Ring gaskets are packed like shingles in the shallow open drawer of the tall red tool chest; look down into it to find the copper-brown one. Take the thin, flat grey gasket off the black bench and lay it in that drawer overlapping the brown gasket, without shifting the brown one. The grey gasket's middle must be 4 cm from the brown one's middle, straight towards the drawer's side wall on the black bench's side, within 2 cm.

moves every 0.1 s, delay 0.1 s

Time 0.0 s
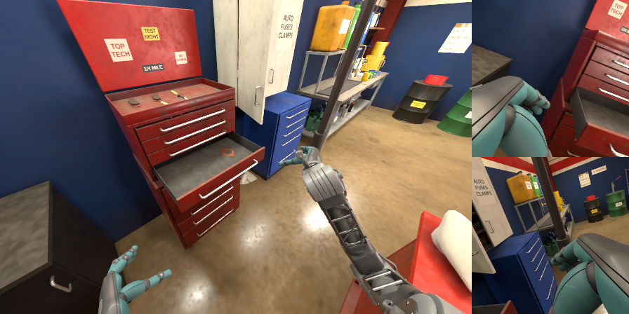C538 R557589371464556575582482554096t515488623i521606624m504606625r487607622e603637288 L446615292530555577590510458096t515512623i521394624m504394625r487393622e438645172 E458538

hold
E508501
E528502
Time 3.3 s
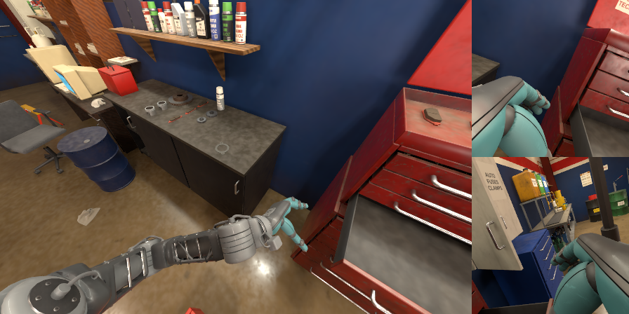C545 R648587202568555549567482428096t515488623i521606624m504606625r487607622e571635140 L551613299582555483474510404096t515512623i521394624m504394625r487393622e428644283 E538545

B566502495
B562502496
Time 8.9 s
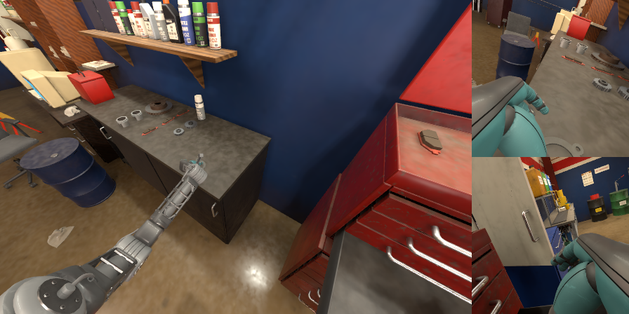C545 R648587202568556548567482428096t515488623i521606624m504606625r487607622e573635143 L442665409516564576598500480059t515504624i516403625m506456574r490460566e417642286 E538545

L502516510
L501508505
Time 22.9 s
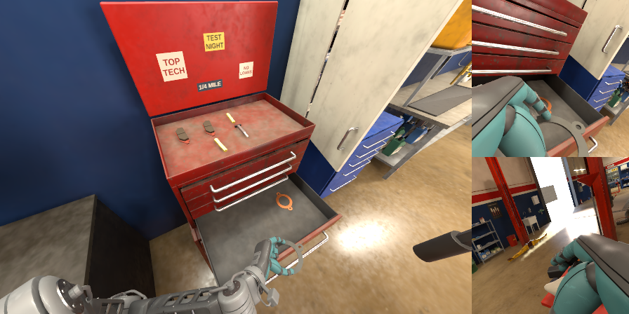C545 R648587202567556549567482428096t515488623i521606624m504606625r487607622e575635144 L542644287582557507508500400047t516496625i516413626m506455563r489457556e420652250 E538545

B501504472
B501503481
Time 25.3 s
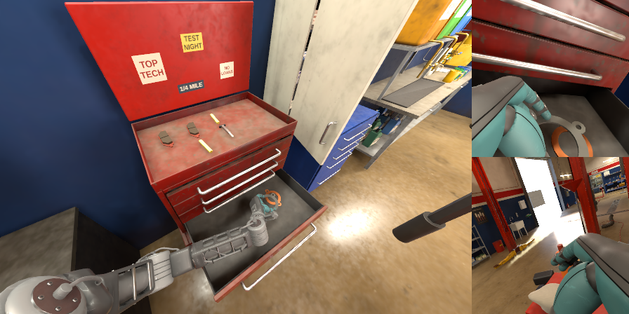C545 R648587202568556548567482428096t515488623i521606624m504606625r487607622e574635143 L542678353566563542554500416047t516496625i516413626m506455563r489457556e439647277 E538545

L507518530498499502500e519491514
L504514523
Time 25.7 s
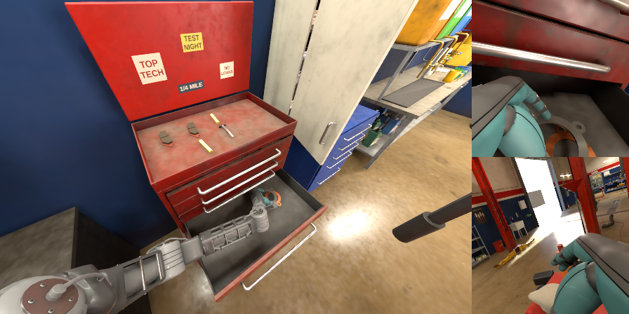C545 R648587202568556548567482428096t515488623i521606624m504606625r487607622e574635143 L545685365563565542555500416047t516496625i516413626m506455563r489457556e447644284 E538545

hold
hold
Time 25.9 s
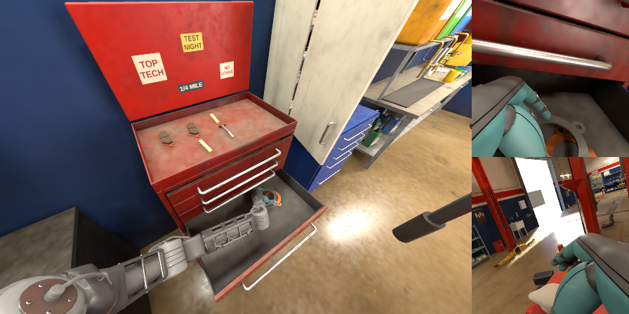C545 R648587202568556548567482428096t515488623i521606624m504606625r487607622e574635143 L545686366563566541555500416047t516496625i516413626m506455563r489457556e448643285 E538545

hold
hold
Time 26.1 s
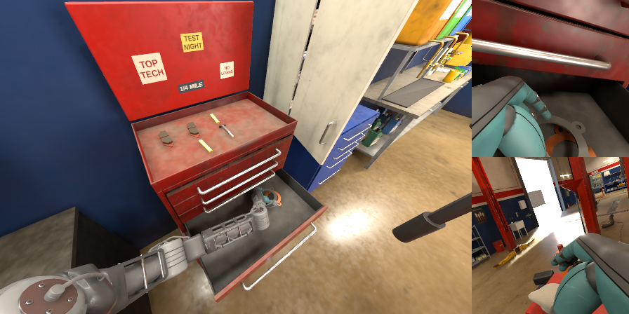C545 R648587202568556548567482428096t515488623i521606624m504606625r487607622e574635143 L545686366563566541555500416047t516496625i516413626m506455563r489457556e448643285 E538545

L500501498
L499502496
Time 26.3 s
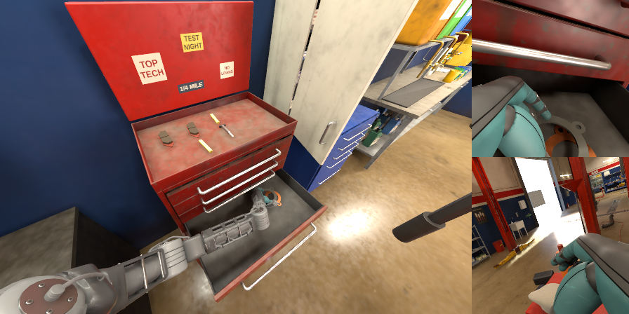C545 R648587202568556549567482428096t515488623i521606624m504606625r487607622e574635143 L545686366563566541555500416047t516496625i516413626m506455563r489457556e448643285 E538545

L500503494
L500504495
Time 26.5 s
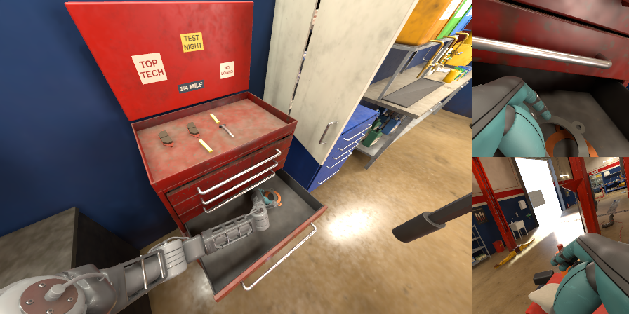C545 R648587202568556548567482428096t515488623i521606624m504606625r487607622e574635143 L545687365563566541555500416047t516496625i516413626m506455563r489457556e448643284 E538545

L500504496
L499505496
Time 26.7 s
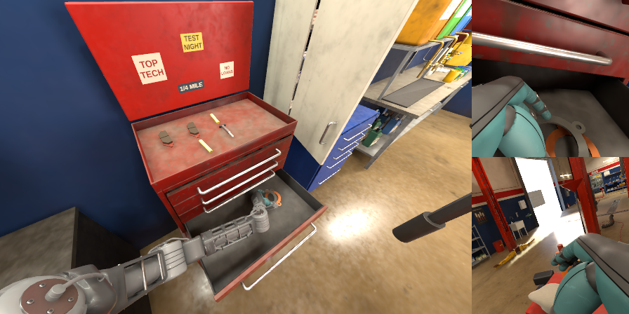C545 R648587202568556548567482428096t515488623i521606624m504606625r487607622e574635143 L545688364563566541555500416047t516496625i516413626m506455563r489457556e448643284 E538545

L500505496
L500505497
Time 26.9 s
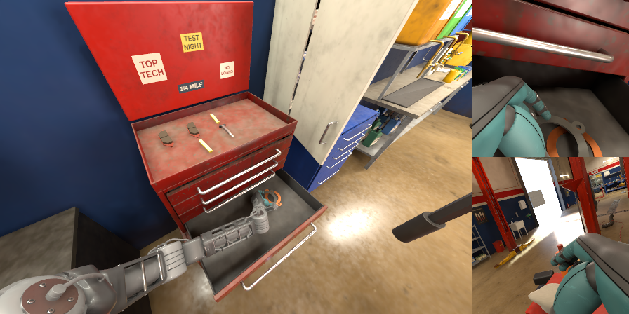C545 R648587202568556549567482428096t515488623i521606624m504606625r487607622e574635143 L545689363563566541555500416047t516496625i516413626m506455563r489457556e448644283 E538545

L500505499
L500505500
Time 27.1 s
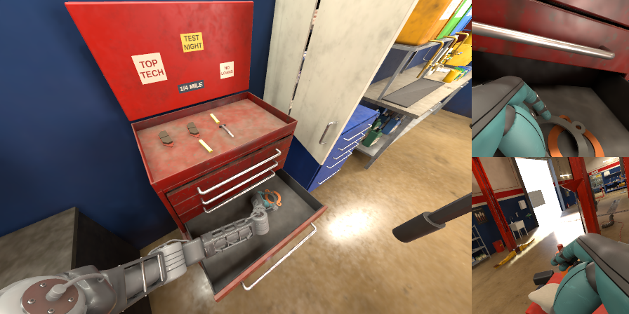C545 R648587202568556548567482428096t515488623i521606624m504606625r487607622e574635143 L545690363563566541555500416047t516496625i516413626m506455563r489457556e448644283 E538545

L500505500
L500504500
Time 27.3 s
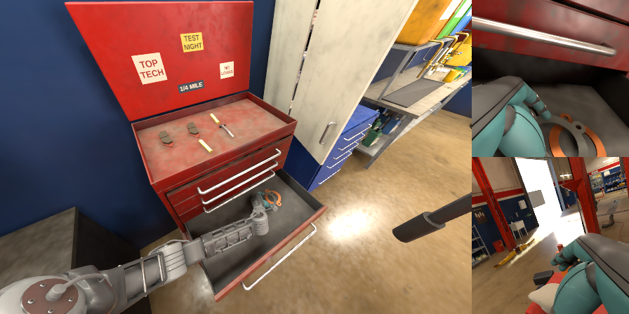C545 R648587202568556548567482428096t515488623i521606624m504606625r487607622e574635143 L545691363563566541555500416047t516496625i516413626m506455563r489457556e448644282 E538545

L500503500
L500502500
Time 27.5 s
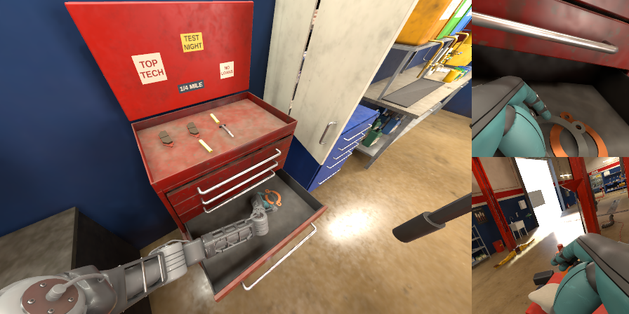C545 R648587202568556548567482428096t515488623i521606624m504606625r487607622e574635143 L545692363563566541555500416047t516496625i516413626m506455563r489457556e449644282 E538545

L500502500
L500503500
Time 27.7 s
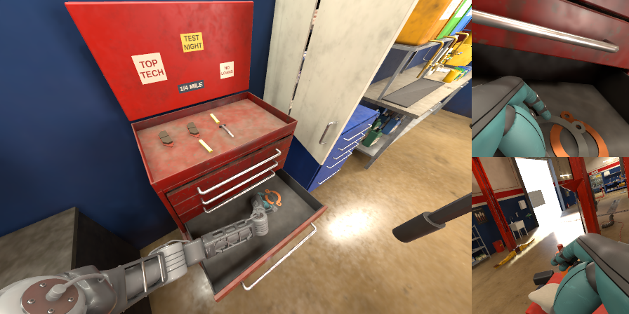C545 R648587202568556548567482428096t515488623i521606624m504606625r487607622e574635143 L545692363563566541555500416047t516496625i516413626m506455563r489457556e449644282 E538545

L500500500
hold
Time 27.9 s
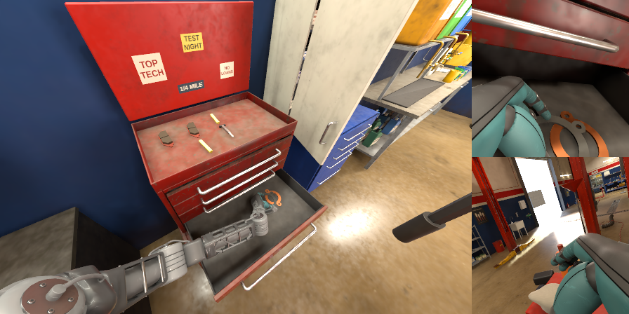C545 R648587202568556549567482428096t515488623i521606624m504606625r487607622e574635143 L545692363563566541555500416047t516496625i516413626m506455563r489457556e449644282 E538545

hold
hold
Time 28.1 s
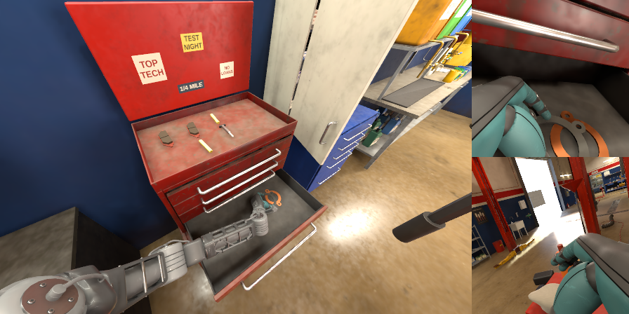C545 R648587202568556548567482428096t515488623i521606624m504606625r487607622e574635143 L545692363563566541555500416047t516496625i516413626m506455563r489457556e449644282 E538545

hold
hold
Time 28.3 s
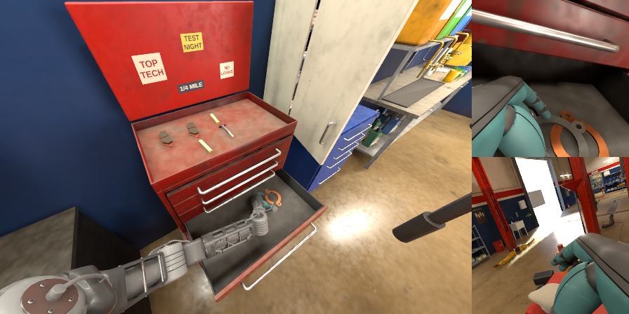C545 R648587202568556548567482428096t515488623i521606624m504606625r487607622e574635143 L545692363563566541555500416047t516496625i516413626m506455563r489457556e449644282 E538545

hold
Lt501470497i502528497m500500501r500500501
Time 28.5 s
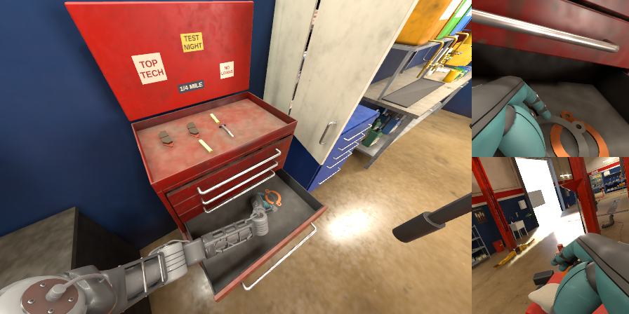C545 R648587202568556548567482428096t515488623i521606624m504606625r487607622e574635143 L545692363563566541555500416047t516496625i516413626m506455563r489457556e449644282 E538545

Lt499487501i500511501m500501505r501501505
Lt499505500i499493500m500500506r501503507
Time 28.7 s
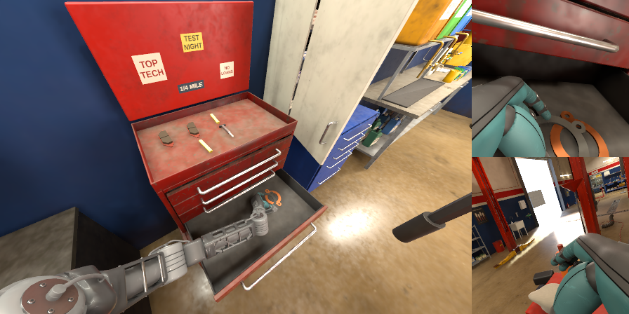C545 R648587202568556549567482428096t515488623i521606624m504606625r487607622e574635143 L545692363563566541555500416047t516496625i516413626m506455563r489457556e449644282 E538545

Lt499511499i499488499m500502508r500501506
Lt499513498i500486498m500501507r500501506
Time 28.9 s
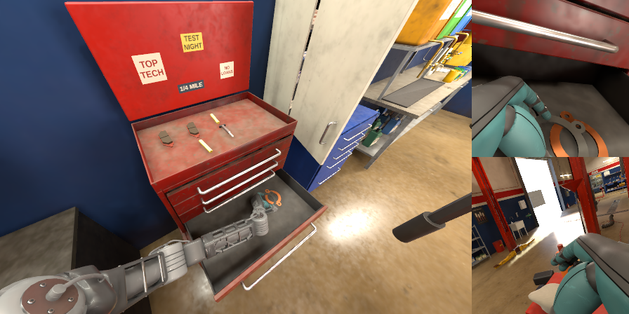C545 R648587202568556549567482428096t515488623i521606624m504606625r487607622e574635143 L545692363563566541555500416048t516496626i515411627m506456568r490460561e449644282 E538545

Lt499512498i500489498m500500505
Lt499504499i500497499
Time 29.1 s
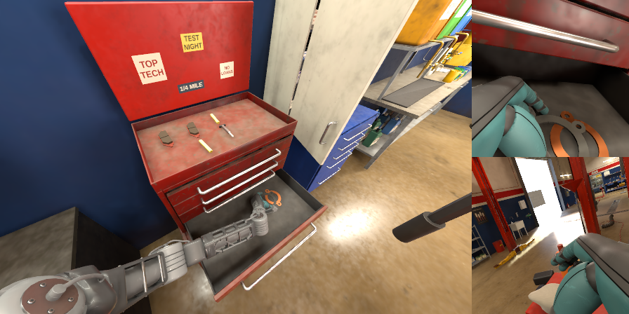C545 R648587202568556548567482428096t515488623i521606624m504606625r487607622e574635143 L545692363563566541555500416062t515506624i515400625m506457573r490460565e449644282 E538545

Lt500499500i500501500
L500496499i500503501
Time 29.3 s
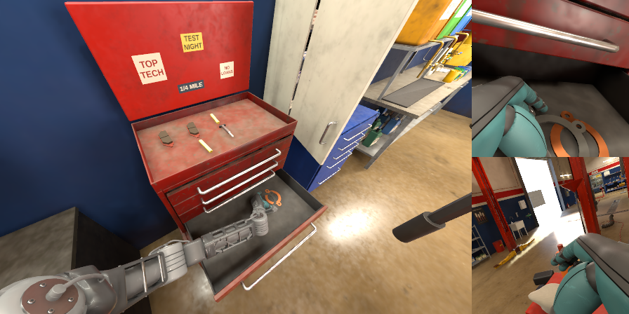C545 R648587202568556548567482428096t515488623i521606624m504606625r487607622e574635143 L545692363563566541555500416066t515509624i515398625m506456574r490460566e449644282 E538545

L500489499
L500484494
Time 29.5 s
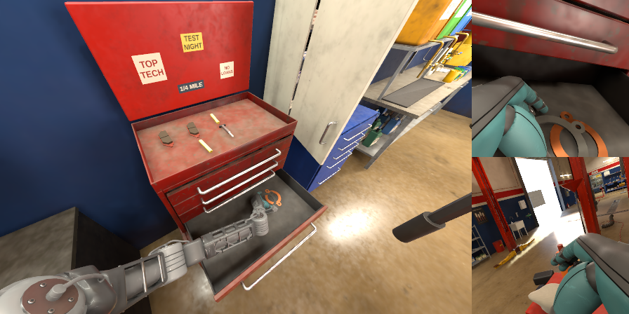C545 R648587202568556548567482428096t515488623i521606624m504606625r487607622e574635143 L545691362563566541555500416064t515507624i515399625m506456574r490460566e449644282 E538545

L500483484
L499483472e485504496
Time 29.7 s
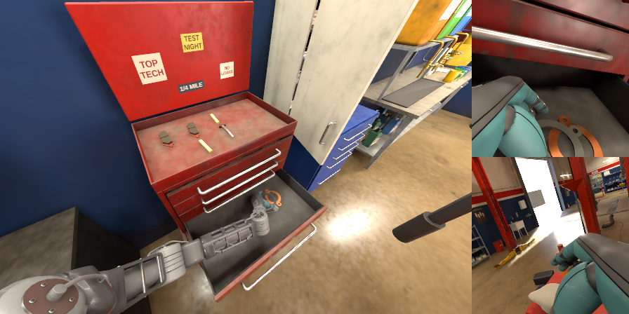C545 R648587202568556549567482428096t515488623i521606624m504606625r487607622e574635143 L545687361563566541555500416063t515506624i515400626m506456574r490460566e447644282 E538545

L498484462e482504497
L494478460501500499500e480506489
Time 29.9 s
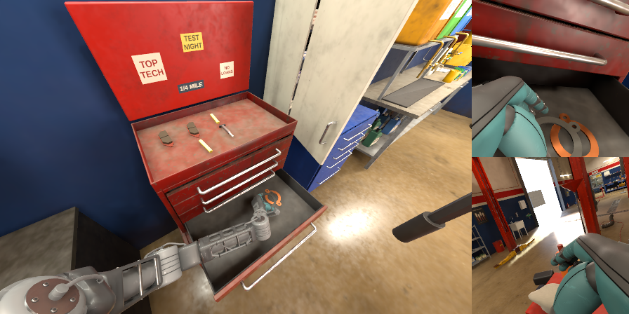C545 R648587202568556549567482428096t515488623i521606624m504606625r487607622e574635143 L545683354563566541555500416063t515506624i515400626m506456574r490460566e445645281 E538545

L488471461501500498500t500501500i500498499e477509481
L482464467502500497500t500506499i500494498
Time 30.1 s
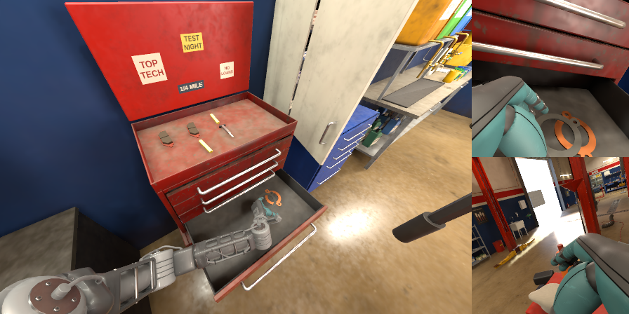C545 R648587202568556549567482428096t515488623i521606624m504606625r487607622e574635143 L543678346564565542555500416063t515507624i515401626m506456574r490460566e440647279 E538545

L478461474503500496500
L479462479503500496500
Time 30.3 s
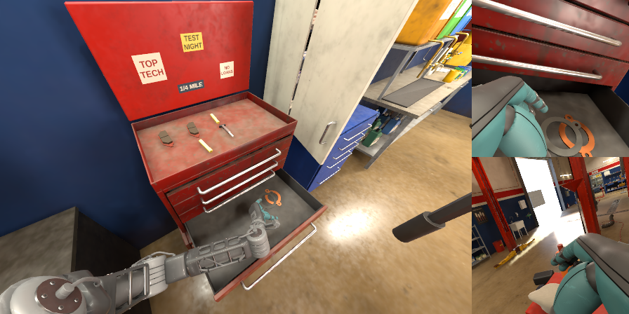C545 R648587202567556549567482428096t515488623i521606624m504606625r487607622e574635143 L539670339565563543555500416069t515510623i515397624m506456574r490460566e435648275 E538545

L482467482502500496500
L485473486502500497500e483499497
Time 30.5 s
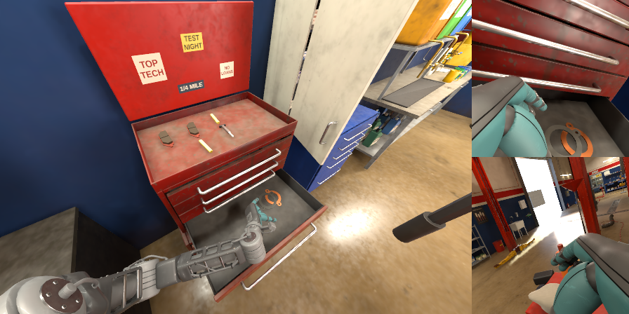C545 R648587202567556549567482428096t515488623i521606624m504606625r487607622e574635143 L534662335567560544555500416072t515512623i515395624m506456574r490460566e430649272 E538545

L488479489502500498500
L493487493
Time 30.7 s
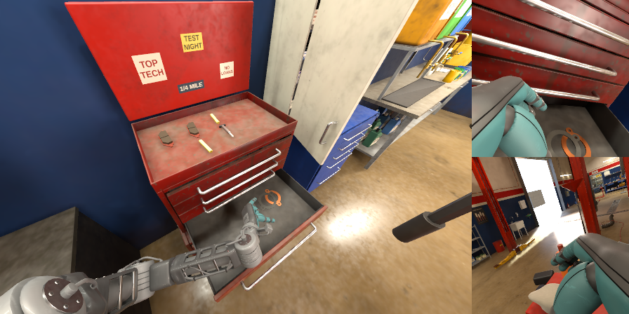C545 R648587202568556549567482428096t515488623i521606624m504606625r487607622e574635143 L531657332568558544555500416072t515512623i515395624m506456574r490460566e426649271 E538545

L497494497
hold
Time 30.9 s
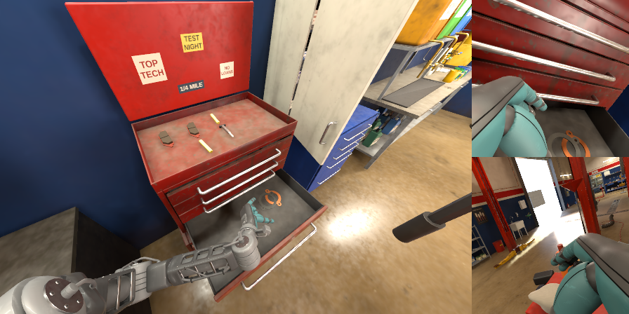C545 R648587202568556549567482428096t515488623i521606624m504606625r487607622e573635143 L530655331568558545555500416072t515512623i515395624m506456574r490460566e424649271 E538545

hold
hold
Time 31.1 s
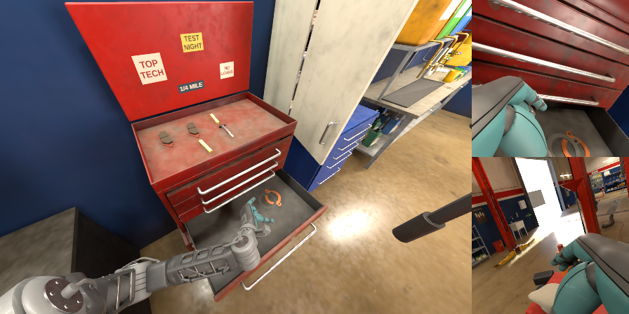C545 R648587202568556549567482428096t515488623i521606624m504606625r487607622e573635143 L530654331568558545555500416072t515512623i515395624m506456574r490460566e424649271 E538545

hold
hold
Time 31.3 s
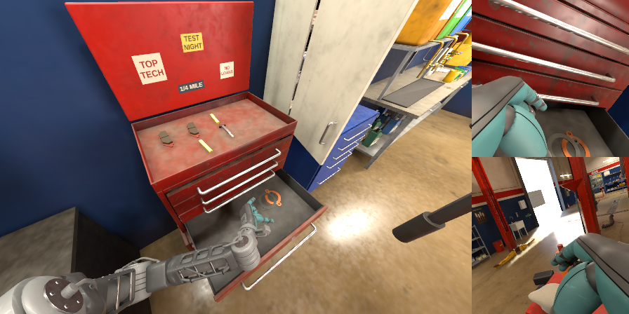C545 R648587202568556548567482428096t515488623i521606624m504606625r487607622e573635143 L530655331568558545555500416072t515512623i515395624m506456574r490460566e424649271 E538545

hold
hold
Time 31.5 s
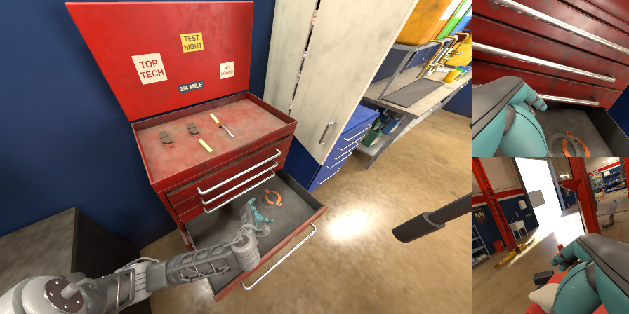C545 R648587202568556548567482428096t515488623i521606624m504606625r487607622e573635143 L530655331568558545555500416072t515512623i515395624m506456574r490460566e424649271 E538545

hold
hold
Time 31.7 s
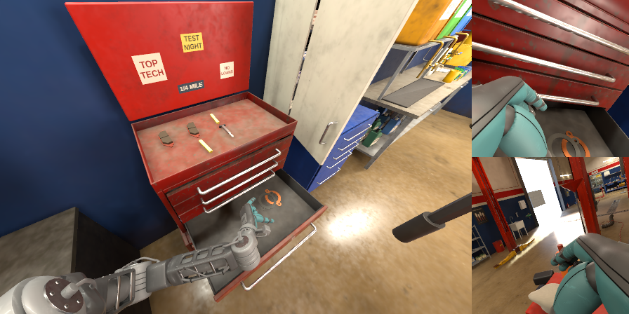C545 R648587202568556548567482428096t515488623i521606624m504606625r487607622e573635143 L530655331568558545555500416072t515512623i515395624m506456574r490460566e424649271 E538545

hold
hold
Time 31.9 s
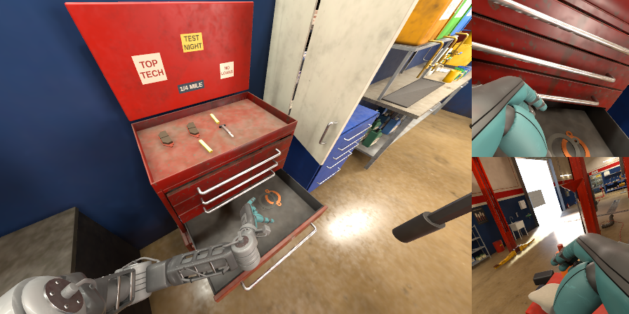C545 R648587202568556548567482428096t515488623i521606624m504606625r487607622e573635143 L530655331568558545555500416072t515512623i515395624m506456574r490460566e424649271 E538545

hold
hold
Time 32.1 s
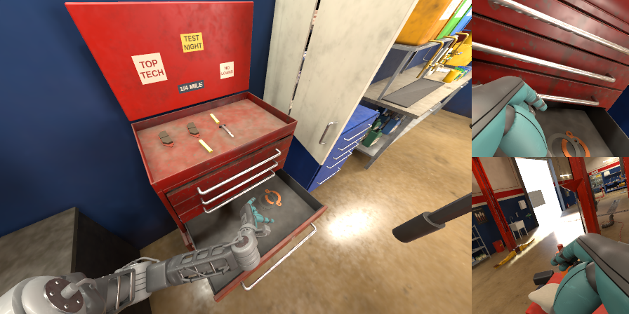C545 R648587202568556548567482428096t515488623i521606624m504606625r487607622e573635143 L530655331568558545555500416072t515512623i515395624m506456574r490460566e424649271 E538545

hold
hold
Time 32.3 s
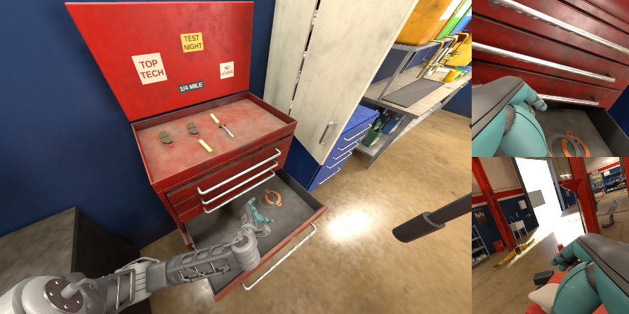C545 R648587202568556548567482428096t515488623i521606624m504606625r487607622e573635143 L530655331568558545555500416072t515512623i515395624m506456574r490460566e424649271 E538545

done
